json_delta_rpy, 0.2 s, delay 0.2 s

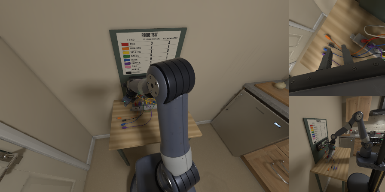R 512 207 1049, 22 30 -93, 78 -62 -2, 28. Base. Head -8 45. Camera 21 143 1609, 70 -10 -71, -14 -99 0

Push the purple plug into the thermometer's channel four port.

{"arm": {"position": {"x": -32.5, "y": 13.2, "z": -38.1}, "rotation": {"roll": 1.2, "pitch": -1.2, "yaw": 12.8}}}
